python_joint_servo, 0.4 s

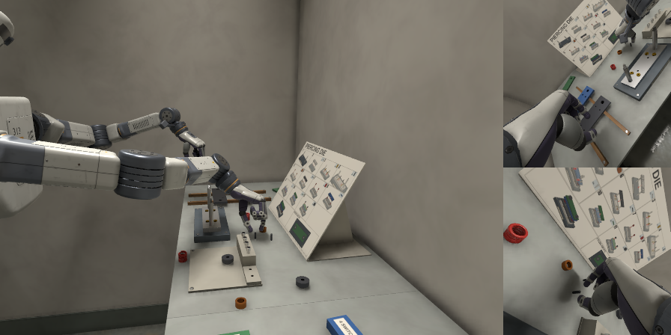R joints 78 2 -92 54 36 -78 62, 719 -47 818, 2 -36 -93, 99 -12 6, 8, tips 15 30 124, 15 64 126, 6 43 74, -10 40 66, -22 39 59. L joints 58 63 -44 94 80 -70 -6, 593 360 942, 0 0 -100, -88 47 0, 11, tips 15 -28 124, 15 -66 125, 6 -43 74, -10 -40 66, -21 -39 59. Torso joints 622. Base. Camera 431 -903 1209, 30 93 -22, 95 -31 0
right.servo_j([1.367, 0.040, -1.612, 0.945, 0.636, -1.370, 1.078])
right.gripper.move(0.008)
right.move_thumb(0.015, 0.030, 0.124)
right.move_index(0.015, 0.064, 0.126)
right.move_middle(0.006, 0.043, 0.074)
right.move_ring(-0.010, 0.040, 0.066)
right.move_little(-0.022, 0.039, 0.059)
left.servo_j([1.019, 1.105, -0.775, 1.634, 1.403, -1.229, -0.097])
left.gripper.move(0.011)
left.move_thumb(0.015, -0.028, 0.124)
left.move_index(0.015, -0.066, 0.125)
left.move_middle(0.006, -0.043, 0.074)
left.move_ring(-0.010, -0.040, 0.066)
left.move_little(-0.021, -0.039, 0.059)
torso.move(0.622)
base.move(0.000, 0.000, 0.000)

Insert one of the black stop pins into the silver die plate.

right.servo_j([1.345, 0.014, -1.628, 0.900, 0.615, -1.360, 1.078])
right.gripper.move(0.002)
right.move_thumb(0.015, 0.033, 0.124)
right.move_index(0.015, 0.062, 0.125)
right.move_middle(0.005, 0.043, 0.074)
right.move_ring(-0.010, 0.041, 0.066)
right.move_little(-0.021, 0.039, 0.059)
left.servo_j([1.018, 1.106, -0.774, 1.633, 1.405, -1.228, -0.099])
left.move_index(0.015, -0.065, 0.125)
